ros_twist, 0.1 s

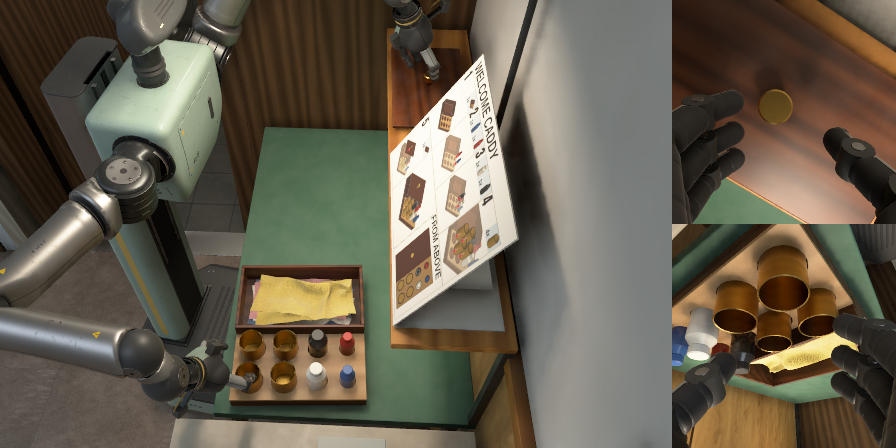R 325 -455 970, 21 51 -83, -93 37 -1, 66, tips 0 -43 145, 23 41 147, 0 41 147, -23 41 147. L 609 229 1251, 31 23 -92, 60 -80 0, 55, tips 0 37 145, 23 -35 147, 0 -35 147, -23 -35 147. Base. Camera 632 -901 2065, -13 61 -78, 98 20 0

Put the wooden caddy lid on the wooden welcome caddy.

right_twist: {linear: {x: 0.000, y: 0.000, z: 0.000}, angular: {x: 0.00, y: 0.00, z: 0.00}}
right_gripper: {position: 0.067}
right_thumb: {thumb_x: 0.000, thumb_y: 0.000, thumb_z: 0.000}
right_index: {index_x: 0.000, index_y: 0.000, index_z: 0.000}
right_middle: {middle_x: 0.000, middle_y: 0.000, middle_z: 0.000}
right_ring: {ring_x: 0.000, ring_y: 0.000, ring_z: 0.000}
left_twist: {linear: {x: 0.004, y: 0.014, z: -0.012}, angular: {x: 0.00, y: 0.00, z: 0.00}}
left_gripper: {position: 0.045}
left_thumb: {thumb_x: 0.000, thumb_y: -0.015, thumb_z: 0.000}
left_index: {index_x: 0.000, index_y: 0.015, index_z: 0.000}
left_middle: {middle_x: 0.000, middle_y: 0.015, middle_z: 0.000}
left_ring: {ring_x: 0.000, ring_y: 0.015, ring_z: 0.000}
cmd_vel: {linear: {x: 0.000, y: 0.000}, angular: {z: 0.00}}
